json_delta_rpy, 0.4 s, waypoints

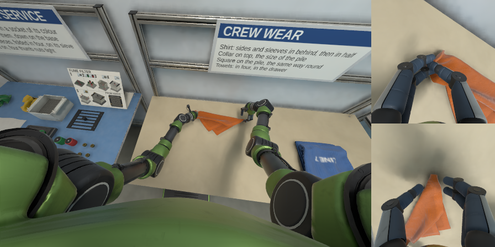R 681 -408 858, 0 0 -100, -91 -41 0, 39, tips 0 -28 145, 12 28 146, -12 28 147. L 686 2 844, 67 -7 -74, 22 -93 28, 0, tips 0 -4 142, 12 -4 147, -12 4 142. Base. Head 6 60. Camera 101 5 1698, 49 5 -87, 10 -100 0

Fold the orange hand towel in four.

{"right": {"position": {"x": -1.7, "y": -0.1, "z": 11.6}, "rotation": {"roll": 0.0, "pitch": 0.2, "yaw": 0.2}, "index": {"index_x": 0.0, "index_y": -0.2, "index_z": 0.0}, "middle": {"middle_x": 0.0, "middle_y": -0.1, "middle_z": 0.1}}, "left": {"position": {"x": -0.3, "y": -0.2, "z": 0.1}, "rotation": {"roll": 0.3, "pitch": 0.1, "yaw": 0.4}, "thumb": {"thumb_x": 0.0, "thumb_y": -25.8, "thumb_z": -19.9}, "index": {"index_x": 0.0, "index_y": 28.3, "index_z": -17.2}, "middle": {"middle_x": 0.0, "middle_y": 16.1, "middle_z": -10.1}}, "base": {"forward": -0.1, "left": 0.0, "turn_left": 0.0}, "head": {"pan": -0.2, "tilt": 0.0}}
